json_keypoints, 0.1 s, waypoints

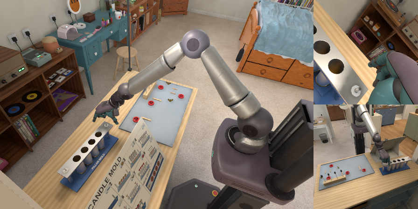R 686 36 153, 0 0 -100, 96 28 0, 72, tips 15 -12 123, 15 106 124, 6 44 74, -10 40 66, -21 40 60. Base. Camera 279 539 891, 20 -69 -70, -93 -35 8
{"arm": {"points": [686.1, 36.0, 273.0, 642.4, 22.6, 152.9, 730.3, 48.8, 153.0], "thumb": [15.2, -12.1, 123.0], "index": [15.0, 105.7, 123.6], "middle": [6.5, 43.5, 74.1], "ring": [-9.8, 39.9, 66.1], "little": [-21.3, 39.5, 59.5]}, "base": [0.0, 0.0, 0.000]}

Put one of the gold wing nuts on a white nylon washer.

{"arm": {"points": [674.8, 13.5, 287.0, 640.1, 6.4, 167.0, 709.6, 19.9, 167.0], "thumb": [15.2, 3.9, 125.0], "index": [15.0, 94.7, 125.7], "middle": [6.5, 43.6, 74.2], "ring": [-9.9, 40.0, 65.6], "little": [-21.9, 39.5, 58.7]}, "base": [0.2, 0.5, 0.001]}
